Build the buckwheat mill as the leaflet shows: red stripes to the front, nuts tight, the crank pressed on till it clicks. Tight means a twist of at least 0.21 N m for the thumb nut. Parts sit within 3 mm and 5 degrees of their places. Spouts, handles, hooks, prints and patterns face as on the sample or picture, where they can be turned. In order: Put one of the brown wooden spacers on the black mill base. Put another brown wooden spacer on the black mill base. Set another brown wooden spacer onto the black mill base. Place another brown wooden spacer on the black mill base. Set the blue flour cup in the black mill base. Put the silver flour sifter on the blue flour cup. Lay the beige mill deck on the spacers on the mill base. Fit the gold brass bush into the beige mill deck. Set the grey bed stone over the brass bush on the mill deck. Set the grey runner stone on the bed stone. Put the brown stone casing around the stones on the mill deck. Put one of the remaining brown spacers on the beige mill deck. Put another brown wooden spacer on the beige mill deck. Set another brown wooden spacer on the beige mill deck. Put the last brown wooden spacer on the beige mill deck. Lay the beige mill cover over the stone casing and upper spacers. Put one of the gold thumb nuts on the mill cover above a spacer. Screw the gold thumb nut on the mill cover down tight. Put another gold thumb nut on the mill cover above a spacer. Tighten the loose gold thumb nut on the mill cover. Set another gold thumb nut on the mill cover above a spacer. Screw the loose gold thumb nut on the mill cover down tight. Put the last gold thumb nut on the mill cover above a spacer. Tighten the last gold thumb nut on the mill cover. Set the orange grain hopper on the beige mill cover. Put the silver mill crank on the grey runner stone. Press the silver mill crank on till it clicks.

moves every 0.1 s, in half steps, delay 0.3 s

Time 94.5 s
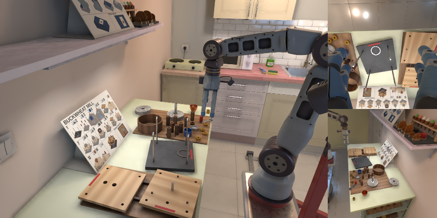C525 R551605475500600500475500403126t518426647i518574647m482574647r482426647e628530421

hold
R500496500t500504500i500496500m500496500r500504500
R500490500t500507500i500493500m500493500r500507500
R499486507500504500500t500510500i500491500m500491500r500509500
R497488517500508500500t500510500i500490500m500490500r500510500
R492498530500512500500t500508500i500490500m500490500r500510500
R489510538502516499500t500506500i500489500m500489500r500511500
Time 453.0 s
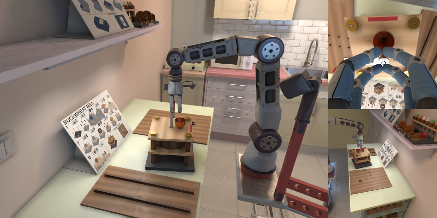C525 R516620493506600500493500400000t519493644i518506643m482506644r482494644e607543487

R500500500
R500504500i500501500
R500508500
R500510500
R500512500
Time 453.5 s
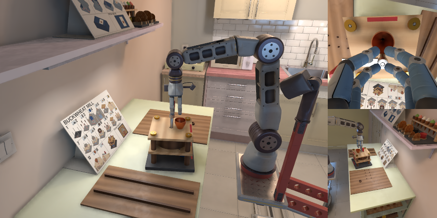C525 R516620493506600500493500400007t519488647i518511647m482511646r482489646e607543486

R500512500
R500514500
R500518500m500501501r500499501
R500522500499500498500
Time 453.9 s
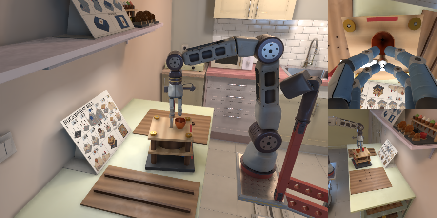C525 R516622493505600500493500400008t519488647i518512647m482511646r482489646e607543486

R500526500
R500530500r500499502
R500534500m500502502
R500536500m500502503
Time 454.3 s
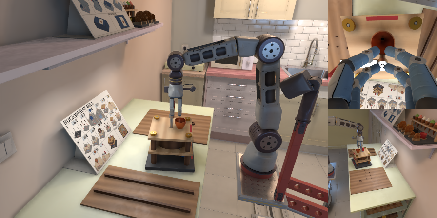C525 R516622493504600500493500400008t519488647i518512647m482511645r482488645e607543486

R498502501499500498500r500499503
R500500500500500496500
R500504500m500502503
Rm500500501
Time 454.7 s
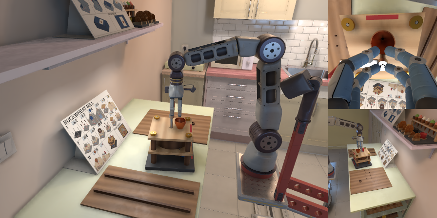C525 R516622493502600500493500400008t519488647i518512647m482512645r482488645e608543486

Rm500501500
Rm500501500r500501500
R502504499498500496500t500499500r500500499
R502476499t500496500i500504500m500505500r500496500
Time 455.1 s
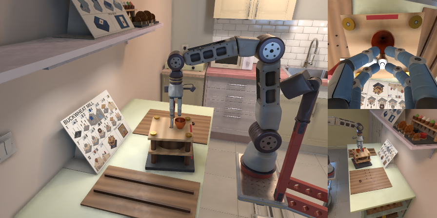C525 R516622493503600500493500400008t519488647i518512647m482512647r482487648e608543486

R502440499500500496500t500492500i500507500m500509500r500491499
R515408500t500490500i500510500m500511500r500489500
R534400497t500489500i500511500m500510500r500489500
R564410495t500489500i500512500m500510499r500489500
R585430493i500509500m500508499
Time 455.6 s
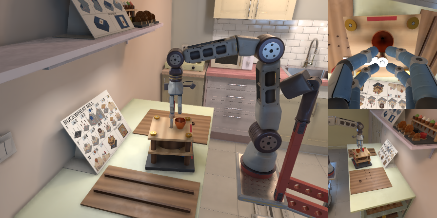C525 R516616493505600500493500400015t519484647i518515646m482516647r482484647e608543486

R587448492
R574462494
R545480497
R520492500
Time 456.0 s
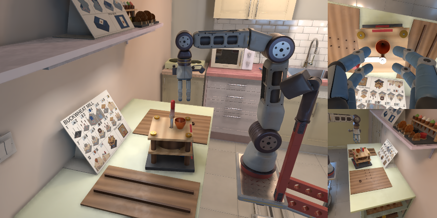C525 R528598493505600500493500400042t519471647i518528647m482528647r482472647e619542485

hold
hold
hold
hold
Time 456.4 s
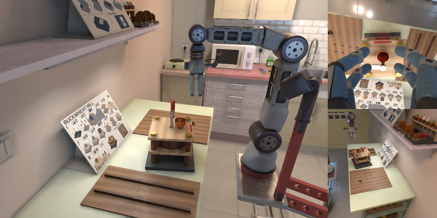C525 R538593492505600500493500400045t519470647i518530647m482531646r482470647e629542485

hold
hold
hold
hold
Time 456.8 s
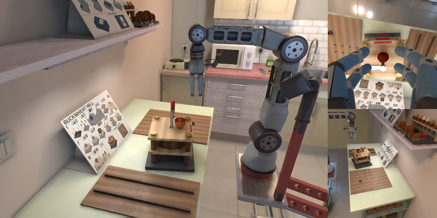C525 R538593492506600500493500400045t519470647i518530647m482531646r482470647e629542485

hold
hold
hold
hold
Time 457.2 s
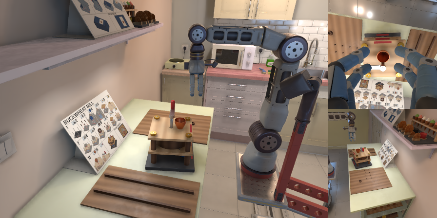C525 R538593492506600500493500400045t519470647i518530647m482531646r482470647e629542485

hold
hold
hold
hold
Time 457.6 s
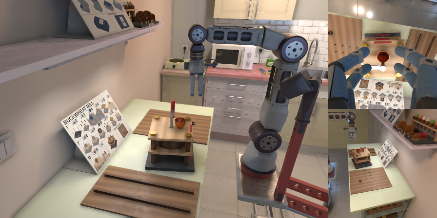C525 R538593492506600500493500400045t519470647i518530647m482531646r482470647e629542485

done
